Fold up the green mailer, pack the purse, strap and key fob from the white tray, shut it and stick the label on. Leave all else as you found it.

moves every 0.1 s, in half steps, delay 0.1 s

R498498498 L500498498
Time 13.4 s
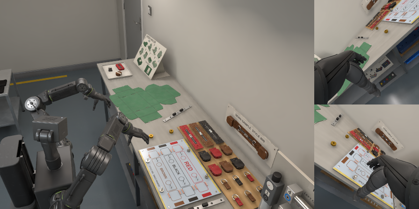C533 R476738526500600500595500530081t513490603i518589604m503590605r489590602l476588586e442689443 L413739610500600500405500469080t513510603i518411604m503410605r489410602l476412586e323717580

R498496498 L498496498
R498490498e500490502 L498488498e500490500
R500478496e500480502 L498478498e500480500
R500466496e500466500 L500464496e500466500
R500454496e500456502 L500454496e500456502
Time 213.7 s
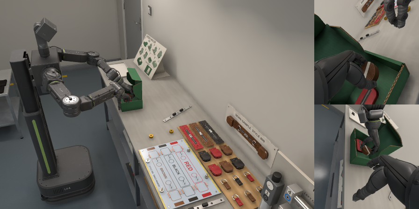C533 R444746628500600500530500595081t513490603i518589604m504590605r489590602l476588586e385699555 L450759671505600500401505512050t513492604i518429605m503429605r490434602l477432592e378709736

L510578508499500508500
L502562505501500504500t501491500i499505500m500503500
L499538504t500497500i500502500m500501500e498512487
Lt500501500i500499500m500499500r500499500l500499500
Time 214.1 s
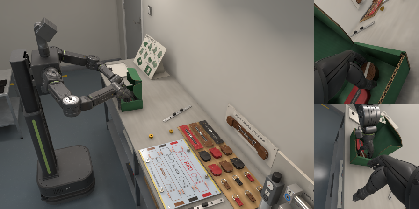C533 R444746628500600500530500595081t513490603i518589604m504590605r489590602l476588586e385699555 L452771672500600500401500512051t513492605i517429605m504429606r490434602l477432592e377715730

Lt499501500r500498500l500498500
Lt500502500i500498500m500498500r500497500l500497500
Lt500502500i500497500m500497500r500497500l500497500
Lt500506500i500494500m500494500r500493500l500494500
Lt500507500i500494500m500494500r500488500l500492499
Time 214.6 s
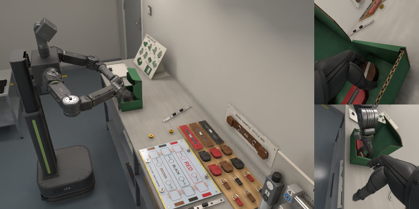C533 R444746628500600500530500595081t513490603i518589604m504590605r489590602l476588586e385699555 L452773672500600500401500512055t513495605i517427605m504426606r490431602l477430592e377715730

Lr500490500
Ll500495498
hold
hold
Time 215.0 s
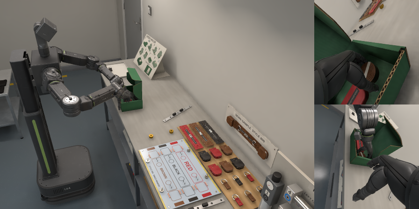C533 R444746628500600500530500595081t513490603i518589604m504590605r489590602l476588586e385699555 L452773672500600500401500512067t513501605i517421605m504421606r490420602l477421590e377715730

Lt500499500
hold
L497498503
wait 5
L490456499499500497500
L482416498500500494500
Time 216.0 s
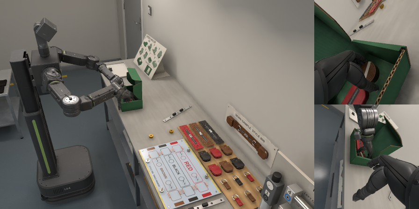C533 R444746628500600500530500595081t513490603i518589604m504590605r489590602l476588586e385699555 L452773672500600500401500512067t513501605i517421605m504421606r490420602l477421590e377715730

L467388492498500487500
L455390495498500482500t499502500i500498500m500498500r500498500l500497499
L447416524498498482500e487466567
L445444559t500503500i500497500m500497500r500497500l500496498
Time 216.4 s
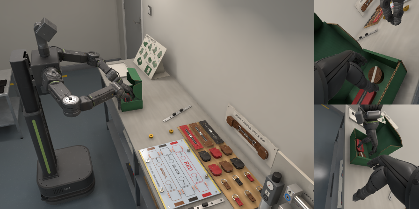C533 R444746628500600500530500595081t513490603i518589604m504590605r489590602l476588586e385699555 L447757671507600499401507512069t513502605i517420605m504420606r490419602l477420590e377710736

L442468592t500502500
L440478610499496497500t500503500i500497500m500497500r500497500l500497499
L437482620e437488612
L435484624500496500500t500501500i500499500m500499500r500499500l500499500e427486612
